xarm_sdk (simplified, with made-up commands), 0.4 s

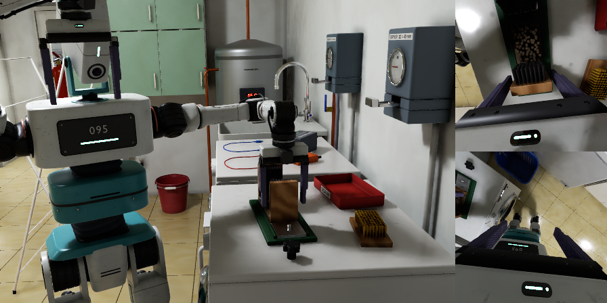R 302 -43 427, 0 0 -100, 0 -100 0, 128. L 355 460 87, 0 0 -100, 36 93 0, 105. Base. Camera 1273 -183 533, -86 44 -26, 46 89 -3
right.set_servo_cartesian([301.6, -43.2, 427.3, -179.9, 0.0, 0.0])
right.set_gripper_position(850)
left.set_servo_cartesian([354.6, 460.3, 87.4, 180.0, -0.2, 158.8])
left.set_gripper_position(695)
base.move(0.0, 0.0, 0.0)

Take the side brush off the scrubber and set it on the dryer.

left.set_servo_cartesian([354.4, 460.4, 86.6, 180.0, -0.3, 158.8])
left.set_gripper_position(470)
